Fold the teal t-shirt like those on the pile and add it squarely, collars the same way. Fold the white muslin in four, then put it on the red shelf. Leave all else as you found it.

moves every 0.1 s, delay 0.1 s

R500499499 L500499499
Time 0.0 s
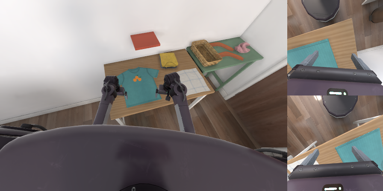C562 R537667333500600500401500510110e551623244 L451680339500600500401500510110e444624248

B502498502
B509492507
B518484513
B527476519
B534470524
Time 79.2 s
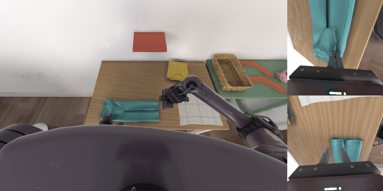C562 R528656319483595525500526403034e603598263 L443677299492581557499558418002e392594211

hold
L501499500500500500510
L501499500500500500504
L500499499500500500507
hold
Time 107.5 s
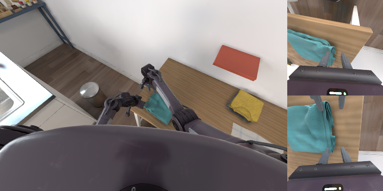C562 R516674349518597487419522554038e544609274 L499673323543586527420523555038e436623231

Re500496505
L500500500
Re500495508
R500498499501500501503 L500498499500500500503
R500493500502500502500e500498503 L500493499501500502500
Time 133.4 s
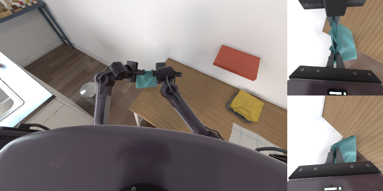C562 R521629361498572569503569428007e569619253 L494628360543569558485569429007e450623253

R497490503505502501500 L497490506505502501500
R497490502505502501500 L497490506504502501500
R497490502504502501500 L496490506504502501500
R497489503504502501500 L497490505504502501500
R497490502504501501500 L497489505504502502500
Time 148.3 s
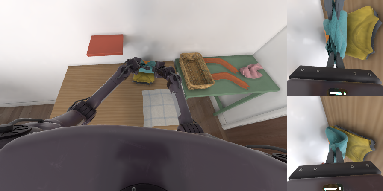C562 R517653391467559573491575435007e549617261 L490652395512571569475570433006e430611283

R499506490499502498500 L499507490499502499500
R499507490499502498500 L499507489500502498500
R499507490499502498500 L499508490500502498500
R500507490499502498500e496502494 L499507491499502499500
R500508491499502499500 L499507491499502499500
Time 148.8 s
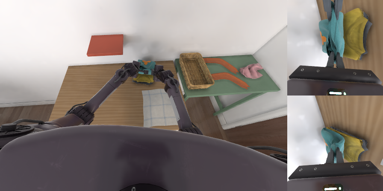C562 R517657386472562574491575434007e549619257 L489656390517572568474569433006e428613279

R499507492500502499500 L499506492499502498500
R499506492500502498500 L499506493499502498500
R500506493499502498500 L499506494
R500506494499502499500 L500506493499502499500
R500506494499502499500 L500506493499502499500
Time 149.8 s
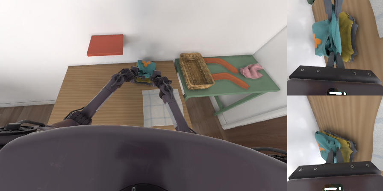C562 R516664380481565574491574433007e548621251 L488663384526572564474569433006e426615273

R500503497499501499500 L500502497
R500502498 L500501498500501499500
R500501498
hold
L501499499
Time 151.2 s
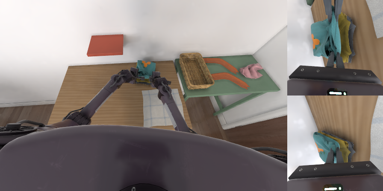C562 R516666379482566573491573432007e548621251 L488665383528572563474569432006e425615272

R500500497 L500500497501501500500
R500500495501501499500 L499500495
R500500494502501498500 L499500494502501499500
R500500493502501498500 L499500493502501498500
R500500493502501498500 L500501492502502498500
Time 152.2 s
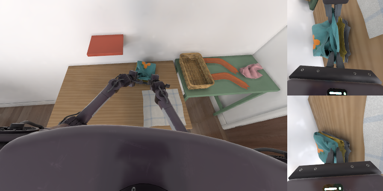C562 R515667375489563577492576436007e549622247 L487666378533568565475573437006e421616267

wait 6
L501499499
hold
hold
hold
R500499499 L501498498500500500497
R500498499500500500505 L501498498500499500505
R500497499499500500500 L500498499499499500500
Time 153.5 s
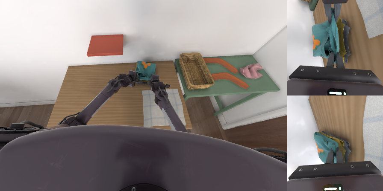C562 R515667375489563577492577436007e549622247 L487666378534568565475573437006e421616267

R501497498499500500506 L500497499499500500506
R501497499 L500496499
R501497499499500501507 L500497499499500501513
R500497499 L500497499
R500497498499500500505 L501497499499500500506
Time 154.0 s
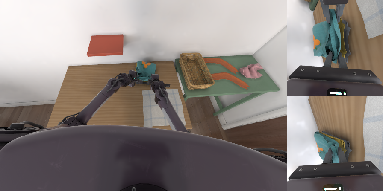C562 R515666375488564576492576435019e549622247 L487665378533569564475572435019e421616267

R500498498498500500500 L501498498498500500500
R500498498498500500506 L501498498498500500505
hold
R501498498499500500500 L500498498499500500503
R500498498497500500500 L500498497497500500500
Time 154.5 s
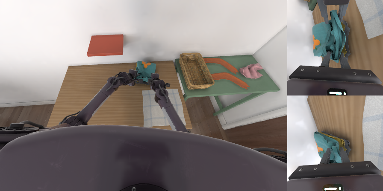C562 R515665374488566574492574433030e548622247 L487664378533571562475570433030e422616268

R500499497495500500503 L500499497495500500500
R500500495493501501500 L501500496493500500500
R500500494492501501500 L501500494492500501500
R500500493492500500500 L500500492492501501500
R501500491492500500500 L499500491492501500503e507498509
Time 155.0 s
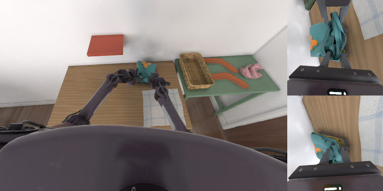C562 R515665373488574567491566426033e547621249 L487664376533577555474563426033e425616269

R500500490492501500500 L500500490491501500500
R499500490492501500503 L500500490491501500500
R499500490492501501500 L500500490492500500500
R500500490492501501500 L500500490493500501500
R500500490493500500500 L499500491494501500500
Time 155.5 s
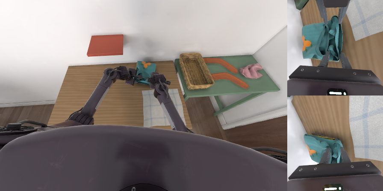C562 R514666368489583555489554416033e546620251 L487665371533585541474550418036e429616272

R500500491495500499500e505500504 L499500491495501500500
R500500491496500499500 L499500491496500500500
R500500491496501500500 L500499490496500500500
R500500490496501500500 L500500490496501500500
R500500490496500500500 L500500490496501499500
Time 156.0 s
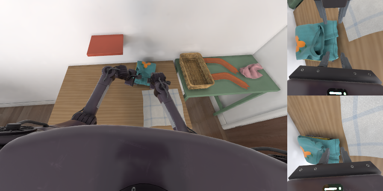C562 R514666363490588546489545411036e547620251 L486665366533588532473542413036e432616273

R500500490496500499500 L499500491496500499500
R499500491497500499500 L500500491496500500500
R500499492497501500500 L500499492497501500500
R500499492498501500500 L500498492498501500500
R500496492 L500496492499500499500
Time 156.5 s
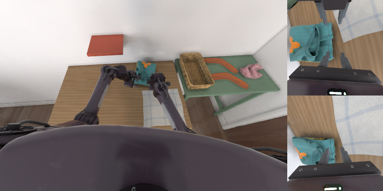C562 R513666359491591540489539409036e547621251 L486665362535590526472536411036e434617273

R500494492501500499500 L500494492501500499500
R500490492 L500491492
R500488492501500499500 L500488492501501499500
R500485493502501498500 L500484494
R500484494 L500483494501500499500e499499501
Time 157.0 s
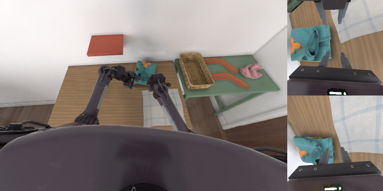C562 R513662355492591541489540409036e550621249 L485661358537589526472537412036e435618270

R500483495501500499500 L500483494502500499500
R500483495501500499500 L500484494
R500486495 L500486495501501499500
R500490496 L500490497
R501495498 L500495498
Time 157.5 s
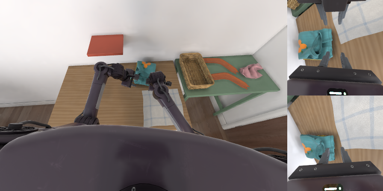C562 R513654352495590543489542410036e555621250 L485653356538588528472540413036e435618270

hold
R500499499
R500499499501500500500
hold
hold
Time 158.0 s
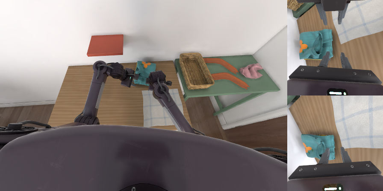C562 R513653352495590543489542410036e556621250 L485652355539588528472540413036e435618270

R501500499501500500500 L501499499502499500500
R501501500503499500500 L501500501504499500500
R500501501506499501500 L500502502505499501500
R500501502507499501500 L500502503507499501500
R501501502508498501500 L500503503508498501500
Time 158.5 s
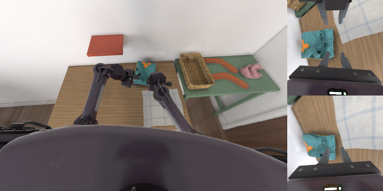C562 R513653352494588547489547412036e557622248 L485652356538587533473544414036e434619267

R501502503509498501500 L500502504509498501500
R501502503509498501500 L500502505509498500500
R501503503509498501500 L500503505509498500500
R502503504509498500500e501502492 L500503505509498501500
R501503505508498500500e500501492 L500503506509498501500
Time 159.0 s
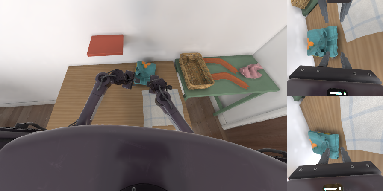C562 R513655355491579561492560421036e560623242 L485654359535581547475557421036e425620259

R501503505508498501500 L501503506509498501500
R501503504509498501500 L500504506509498501500
R501503504508499501500 L500503506508498500500
R501502505507499501500 L501503506507499500500
R501503506507498501500 L501504507507499500500
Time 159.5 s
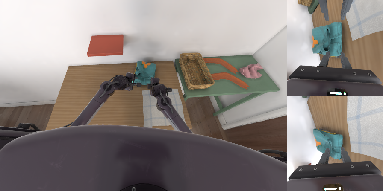C562 R513657358488568572494572431036e561623238 L485657363532573561477568431036e418618256

R502504506506499501500 L500504508507498500500
R501504507506499500500 L501504508507498501500
R501504507507499500500 L502503508507499501500
R501504508507498501500 L502504509506499500500
R501504508507498501500 L502504509506499500500
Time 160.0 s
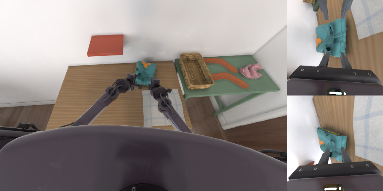C562 R514659362485559580494580440036e563623238 L485660368530565570478576439036e416617256

R502503508506499500500 L501504508506499501500
R501504506505499500500 L501503507506499501500
R501503505505499500500 L501502506505499500500
R501502504 L501502504504499500500
R501501501502500501500
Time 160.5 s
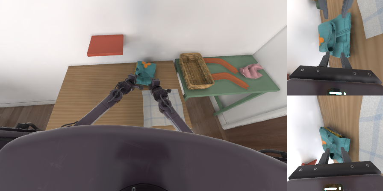C562 R514662367483550585496586449036e563623239 L486662373528557577478582447036e418618257

R500499500501500501500
hold
R500499499
hold
R501500499 L501500501
R501501500 L501501503
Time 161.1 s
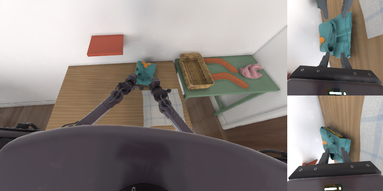C562 R514662367482548586495587450036e563623240 L486662374528555578479583449036e419618257

R502502502 L501502504
R502502503501500500503 L500502505501500500503
R502502504 L500503507
R502502504 L500502507501500500504
R502502505501500500500 L500501507
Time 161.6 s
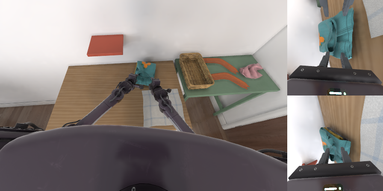C562 R515664369482548586495587451036e563623241 L486664377528555579478584449036e420618260

R502501505 L501501508
R502500506 L501501508
R502499506 L500499508
R501499507 L500499509
R501500507 L501499509
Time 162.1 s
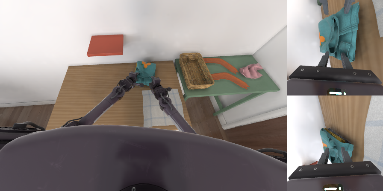C562 R516665373482547587495587452039e563622244 L486665382528554579478584450040e423618263

R502499508 L501499509
R502499509 L501499509
R501499509 L501500509e503497511
R501499509 L502499509
R501500510 L501499509
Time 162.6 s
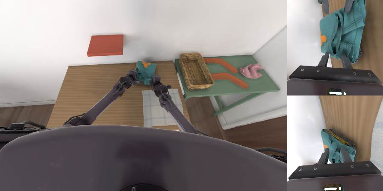C562 R516665378482547586495587451039e562622249 L486665387528554579479584450040e425617268

R501500509 L502499508
R501499507 L501499506
R501500505 L501499505
R501499503
hold
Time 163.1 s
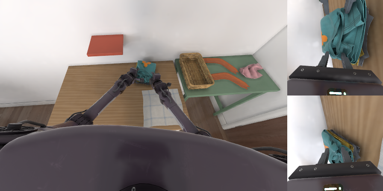C562 R517665382482547586495587451039e560620253 L487665392528555579478584450040e427616271

hold
hold
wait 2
R500499499499499500497 L500499499499500500496
R500498499499499500493 L500498499499500500492
R500497499499500500500 L500497499498500500500
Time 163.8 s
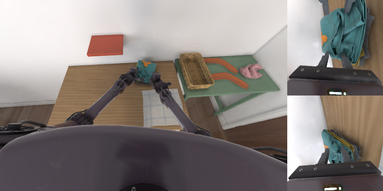C562 R517664383482548586495587451039e561620253 L487664392528555579479583449040e427616271

R500498499498500500489 L500498499498500500488
R500498499498500500500 L500498499498500501500
R501498500498500500493 L500498499498500501494
R501499500498500500500 L500498500498500500500
R500499500498500500496 L501499500498500500497
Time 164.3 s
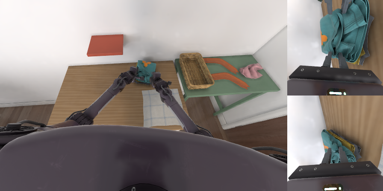C562 R517664383482551584496585447024e561620254 L487664392527558576478581446022e427616272

R500499501498500500500 L501500501498501500500
R500500502498500500496 L500500502498500500495
R500500502498500500500 L500499502498500500500
R500500502498500501500 L501500501498500500500
R501500501 L501500501
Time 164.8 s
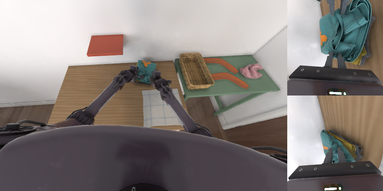C562 R517664384482554582495583444016e560619255 L487664393528562574478579443014e428615274

hold
hold
L500499499500500500503
R500499499500500500492 L500499499500500500493
R500499499500500500492 L500499499500500500493
R500499499500500500492 L500499499500500500493
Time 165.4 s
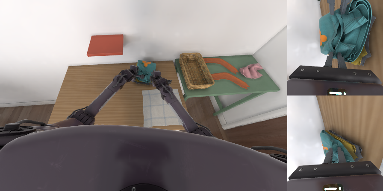C562 R517664385481555581495582443016e560619256 L487664393528562573478578442017e429615274

L500499499500500501492
L500499499500500501495
R500499499500500500495
hold
hold
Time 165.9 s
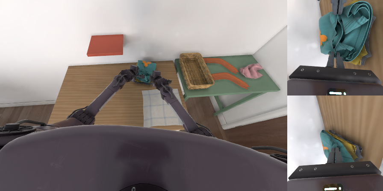C562 R517664385481555581495582443002e560619256 L487664393527562573477578442006e429615274

hold
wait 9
R501499498 L500499497
R501499497 L500499496
R500500496501500500500 L500499495501500500500
R500500496 L500499493
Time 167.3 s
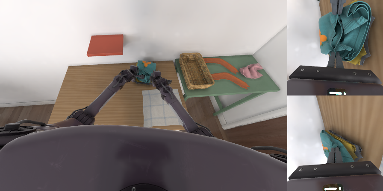C562 R517664384481555581495582443002e560619256 L487664393527562573477578442003e429615274

R500499495501500500500 L499500491501500499500
R500499495 L500500491
R500499494501500500500 L500499492501500500500
R500500494 L500499492502500500500
R500500494501500500500 L499500491
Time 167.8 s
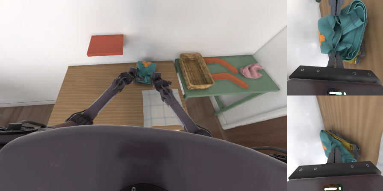C562 R517664382481554582495583445002e561620254 L487664389528561574478579443003e427616270

R500500494 L499500491501500500500e495500497
R500500494502500499500 L500500491501500500500
R500500495 L500500492502500500500
R500500494502500500500 L500500491
R500500493 L499500490502500500500
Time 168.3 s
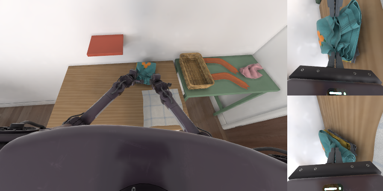C562 R517665379482552583496584446002e562621251 L486665385528559576478581445003e424617267

R500500493502500500500 L499500491
R499499494 L500500491502500500500
R499501494501500500500 L500500491
R500501494502500500500 L499500492501500500500
R501500495 L499500493501500500500
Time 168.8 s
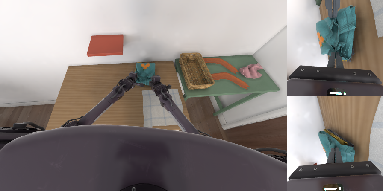C562 R516666376482550585495586449002e562622248 L486665380528557578478582448003e422618262

R500499496 L500500495
R500499497 L500500497501500500500
hold
hold
hold
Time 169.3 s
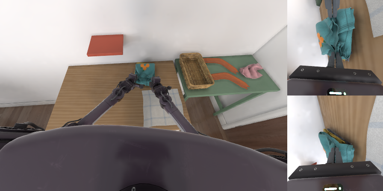C562 R516666375482549586495586450002e563622247 L486666378528555579479583449003e421618261

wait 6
R500499499500501500510 L501499499500500500510
R500498499500501500506 L501499499500500500504
R500498499501500500508 L500499499500501500506
hold
R501499498500500500510 L500498499500500500500
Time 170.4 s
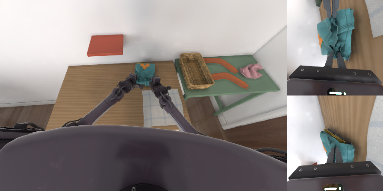C562 R516665375482548586495587451010e562622247 L486666378528556578478583449013e421618261

R501498498
R501498499500500500512 L500499498500500500509
R500498499
R500498498500500500504 L500499498500500500504
hold
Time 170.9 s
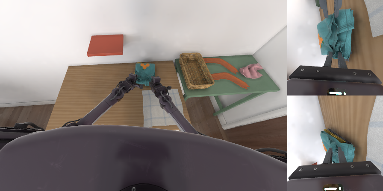C562 R516665375482548586495587450022e563622246 L486666378528556578478583449021e421618261

R500498497 L500499498
R500498496 L500499497499500500500
R500498494499500500500e497501496 L500499494
R499498492 L500498491499500500500
R499498489499500500503 L499498489499500500504
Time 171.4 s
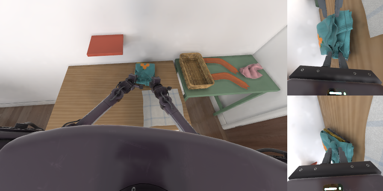C562 R516664373482549585495586449022e562622245 L485666376528557577478582448021e420618260

R499498487499500500500 L499498488499500500500
R499497488499500500505 L499499487499500500505e494499496
R499498488498500500500 L499498488499500501500
R500497489497501500506 L500497489497500501506
R500496490496501500500 L500497489495500500500
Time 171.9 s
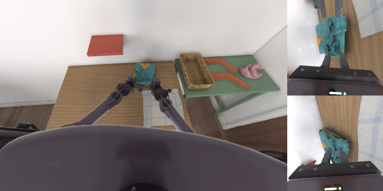C562 R515663367483552584495584447028e564623240 L485665370528559576478581445027e417618256

R499495490495500501500 L499494490495501500500
R499493489495500500500 L500492490495501500500
R500491490495501500503 L499491489495501500503
R500490490495501500500 L499489489495501500500
R499489490495501500500 L499487489495500500500
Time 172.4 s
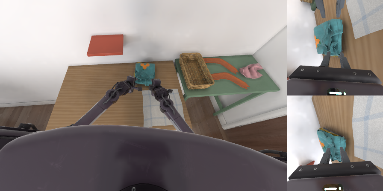C562 R515660361483559579494579439031e564623237 L484661365529566569477575438030e415617254

R499488490495501500500 L500486489495500500500
R499487490495500500500 L500486489495501500503e501500500
R500487490495500500500 L499485490495501500500e502501501
R500489492496501500503 L499487492495500500500
R499491494497501500500 L500490493496500500500
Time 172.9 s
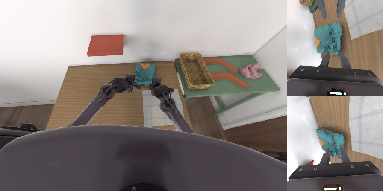C562 R514653356484567573493573432031e564623236 L484653359530572562477569431033e415617252

R500493496498500500500 L501493495
hold
hold
hold
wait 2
R506500500498501499500 L501499502498499501503
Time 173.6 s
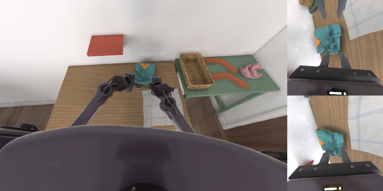C562 R514651355485569571493571430034e564623236 L484651358530574560476567429033e417618252

R512501501495502497500 L501500506497497501505
R519502503493503496500 L503502510496495502500
R524503504491504494500 L503502513494494502508
R528503504490505493500 L503502515493493502500
R530504504489505493500 L503502515493492503503
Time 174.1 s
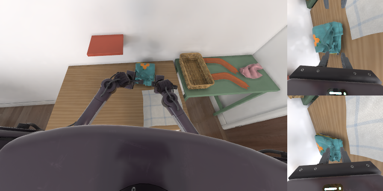C562 R522652357492576564494564423034e565623241 L485652363524579557480561424041e423620257

R530503504489505493500 L503502515492492503500
R529503504489505493500 L503502516492492503503
R530503504489505493500 L503502516493492503500
R530503505489504493500 L503502516493493503503
R530503505489505492500 L503502515493493502500
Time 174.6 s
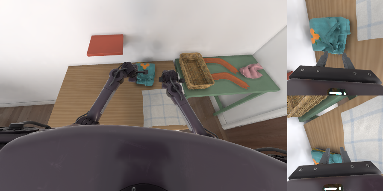C562 R538655359509588546494547412034e567620251 L486654372511587547490548413047e435618269

R529503504489505492500 L503502515493492502503
R527503504489504493500 L503501514493492503500
R525502503490504494500 L503501513494494503500
R520501502493504495500 L501501510495495502500
R514501501495503496500 L501500507496496501500
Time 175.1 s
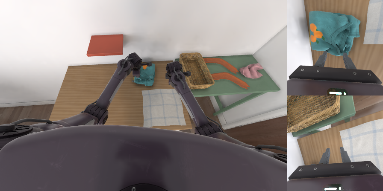C562 R554657362524594526491528405034e569616262 L488656380501593535500535406053e445612282

R507500500
hold
R500499499500500500500
hold
hold
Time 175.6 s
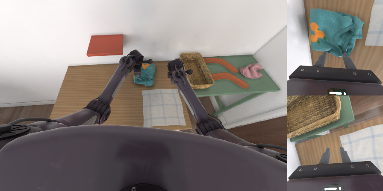C562 R558658363528594521490524403034e569614265 L488656383499595532503532405053e447610285

hold
L499500500
hold
hold
hold
L500502498
